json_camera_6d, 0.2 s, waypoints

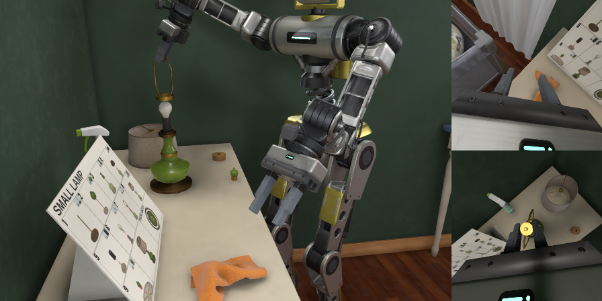R -202 -290 1188, -48 74 47, 34 -33 88, 23. L 76 113 691, -52 85 -14, -62 -26 74, 50. Base. Camera 570, -2 -94 -34
{"right": {"position": [-0.202, -0.290, 1.188], "rotation": [-0.809, -0.580, 0.098, 0.344, -0.331, 0.879], "gripper": 0.023}, "left": {"position": [0.076, 0.113, 0.691], "rotation": [-0.587, -0.469, -0.660, -0.624, -0.256, 0.738], "gripper": 0.050}, "base": [0.000, 0.000, 0.000]}

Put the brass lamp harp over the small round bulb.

{"right": {"position": [-0.202, -0.285, 1.190], "rotation": [-0.809, -0.580, 0.098, 0.344, -0.331, 0.879], "gripper": 0.011}, "left": {"position": [0.076, 0.113, 0.691], "rotation": [-0.587, -0.469, -0.660, -0.624, -0.256, 0.738], "gripper": 0.050}, "base": [0.000, 0.000, 0.000]}
